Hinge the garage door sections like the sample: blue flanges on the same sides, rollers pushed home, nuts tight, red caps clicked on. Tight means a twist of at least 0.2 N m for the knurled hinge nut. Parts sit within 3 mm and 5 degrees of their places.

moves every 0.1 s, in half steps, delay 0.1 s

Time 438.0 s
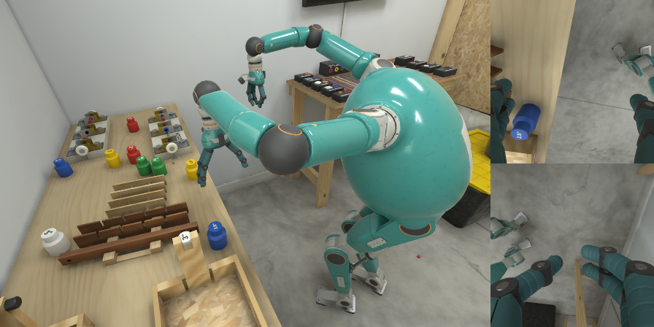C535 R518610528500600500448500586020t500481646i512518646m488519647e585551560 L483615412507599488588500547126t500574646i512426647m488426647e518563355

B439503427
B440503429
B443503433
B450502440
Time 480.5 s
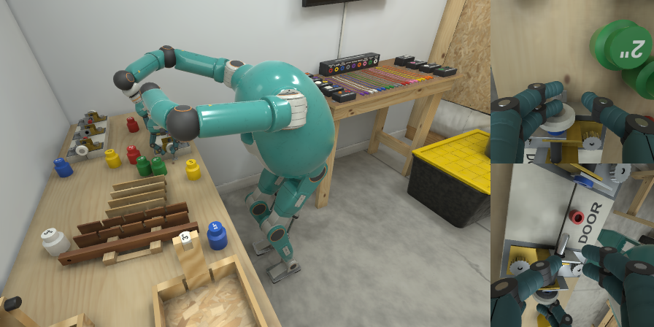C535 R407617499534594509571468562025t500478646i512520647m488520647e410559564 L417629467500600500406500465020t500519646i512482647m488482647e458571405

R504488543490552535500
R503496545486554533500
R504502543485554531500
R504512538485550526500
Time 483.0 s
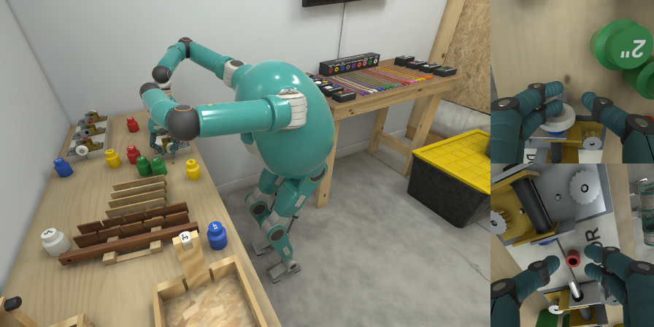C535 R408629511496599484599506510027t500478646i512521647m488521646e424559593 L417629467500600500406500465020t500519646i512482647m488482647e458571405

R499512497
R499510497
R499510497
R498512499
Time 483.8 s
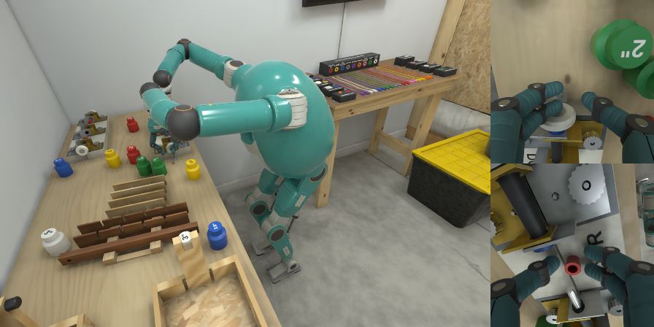C535 R408632510496599484599506510026t500478646i512520646m488521646e423560592 L417629467500600500406500465020t500519646i512482647m488482647e458571405

hold
Ri500501500
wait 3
R500502500
R501504498499502502500
hold
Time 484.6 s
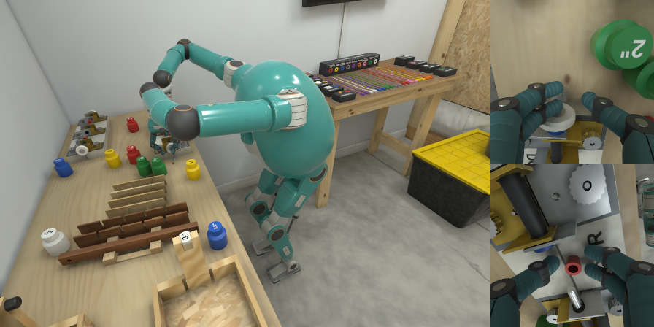C535 R408632510495599484599506509026t500477646i512521646m488521646e423560592 L417629467500600500406500465020t500519646i512482647m488482647e458571405

hold
R500504500i500502501
hold
Ri500502502
R500504500498498499500
R500506500
Ri500503502
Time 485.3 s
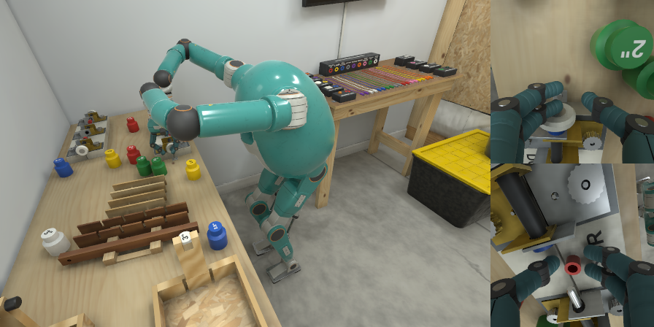C535 R408632510496598483599506509026t500477646i512520646m488521646e423560592 L417629467500600500406500465020t500519646i512482647m488482647e458571405

hold
Ri500504502
hold
Rt500505500i500498501m500496500
Rt500506500i500496501m500490500
Rm500495500
Rt500506500i500496500m500495500
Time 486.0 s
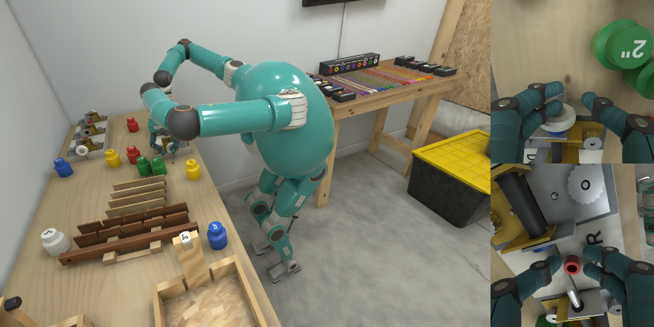C535 R408632510496598483599506510018t500482646i512519646m488516647e423560592 L417629467500600500406500465020t500519646i512482647m488482647e458571405

Rt500505500i500495500m500496500
Rt500502500
Rt500500499i500496501m500500499
R499506502t500504498i500501500m500497498
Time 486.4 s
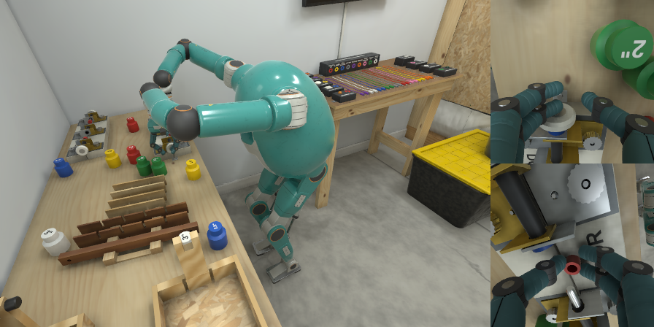C535 R408632510496598483599506510012t500485646i512514646m488514647e423560592 L417629467500600500406500465020t500519646i512482647m488482647e458571405

Rt500510496i500498499m500493497
Rt500514495i500496498m500489497
R499500502t500514495i500494498m500488496
R499470502501498503500t500512495m500486495
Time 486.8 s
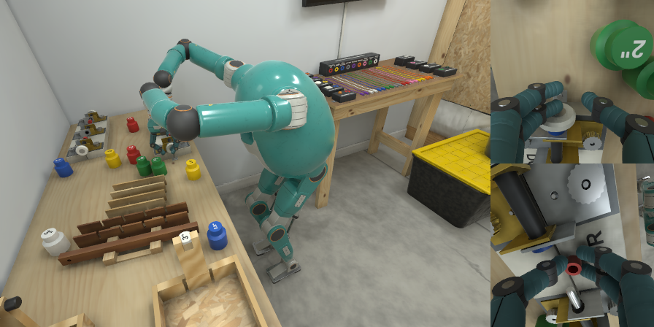C535 R408632510496598483599506509008t500488645i512511645m488515647e423560593 L417629467500600500406500465020t500519646i512482647m488482647e458571405

R496438500502494505500t500509496
R479432498508478518500
R460444497513460531500
R444466494517454537500
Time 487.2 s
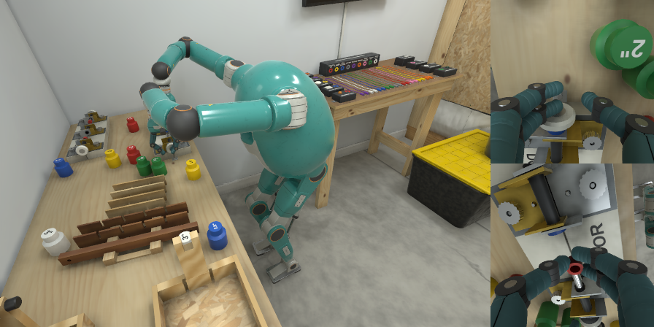C535 R405621510488598486597515521005t500489644i512507644m488516647e424557592 L417629467500600500406500465020t500519646i512482647m488482647e458571405

R431484493522452537500
R427496494524454536500e484494472
R427502494527456535500
R425504493529456534500
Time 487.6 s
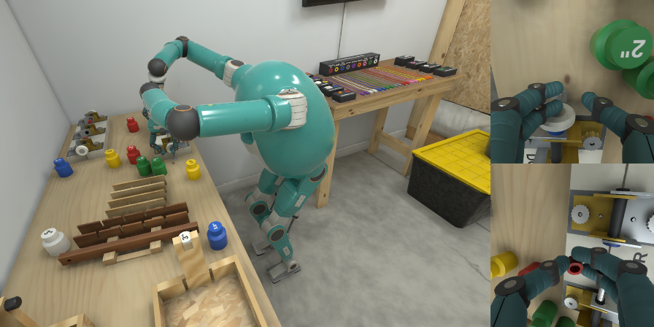C535 R388617509463593494573533561005t500489644i512507644m488516647e420556586 L417629467500600500406500465020t500519646i512482647m488482647e458571405

R427506494532456533500
R426508496535458532500
R427508494537460530500
R427506494539462531500e483502467
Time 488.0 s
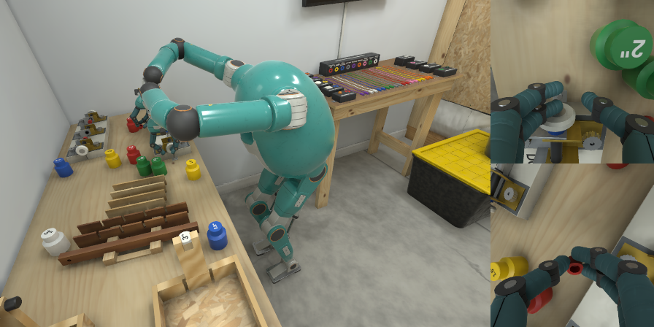C535 R373619508446584501546529584005t500489644i512507644m488516647e416558579 L417629467500600500406500465020t500519646i512482647m488482647e458571405

R427510494542464530500
R429518494545466527500t500508497m500484494
R435532495548468526500
R448548496550470527500
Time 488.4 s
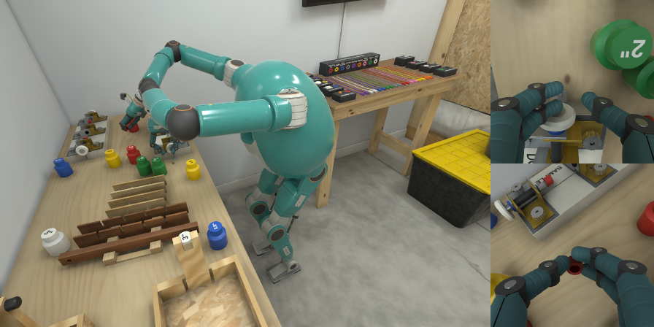C535 R355622507426567510513500599005t500489645i512507644m488516647e412560571 L417629467500600500406500465020t500519646i512482647m488482647e458571405

R465562496548474524500
R484570498542480519500e480530453
R494564498531486515500
R501538498517492507500
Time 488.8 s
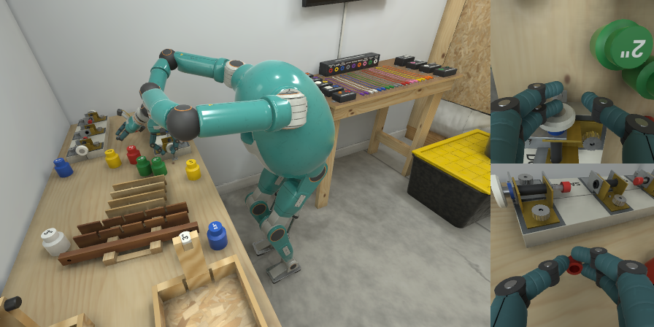C535 R350636506416551515500471596006t500489645i512507644m488516647e407567561 L417629467500600500406500465020t500519646i512482647m488482647e458571405

R502514501
hold
hold
R500502500
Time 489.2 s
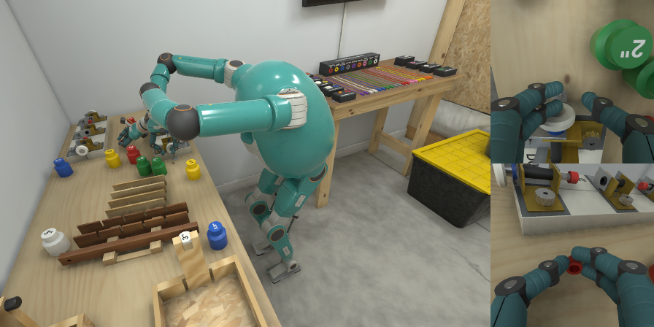C535 R350637506415551516499469595006t500489645i512507644m488516647e407568560 L417629467500600500406500465020t500519646i512482647m488482647e458571405

R500504500
R500508500
R500510500
R500510500499500502500
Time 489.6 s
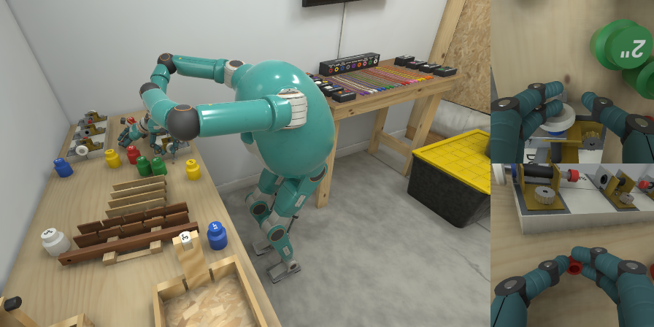C535 R350639506415551516499469595006t500489645i512507644m488516647e407569560 L417629467500600500406500465020t500519646i512482647m488482647e458571405

R500510500m500484493
R500512500
R500512500
R501510498
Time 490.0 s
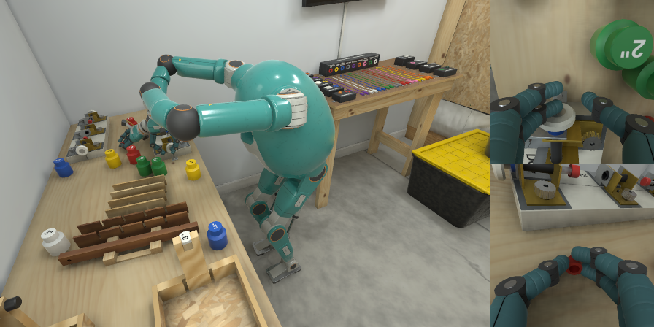C535 R350641506415550515499469595006t500489645i512507644m488515647e407570559 L417629467500600500406500465020t500519646i512482647m488482647e458571405

R500498500
R497496501
hold
hold
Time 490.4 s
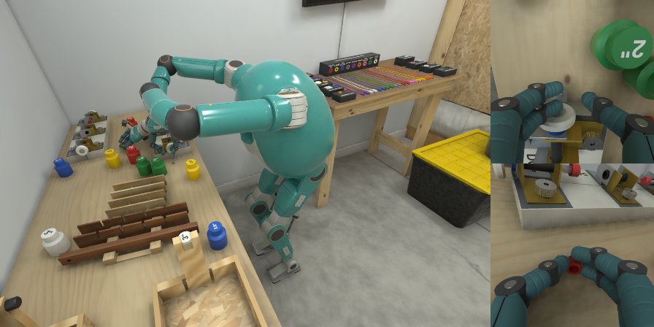C535 R350641506415550515499469595006t500489645i512507644m488516647e407570559 L417629467500600500406500465020t500519646i512482647m488482647e458571405

hold
hold
Rt500505498m500491497
Rt500501500m500499500
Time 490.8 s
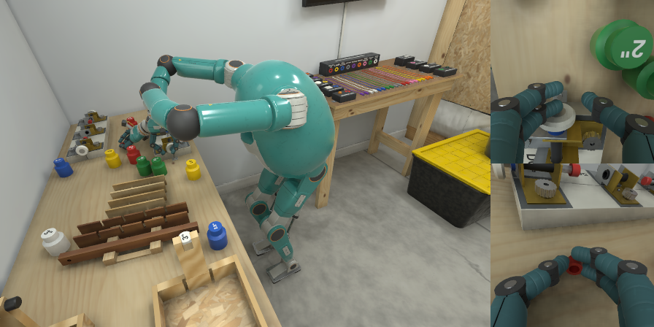C535 R350641506415550515499469595006t500488645i512507644m488516647e407570559 L417629467500600500406500465020t500519646i512482647m488482647e458571405

R500500500t500499500i500501500m500501500
Rt500497500i500503500m500502500
Rt500496499i500505500m500503499
Rt500491500i500509501m500506499
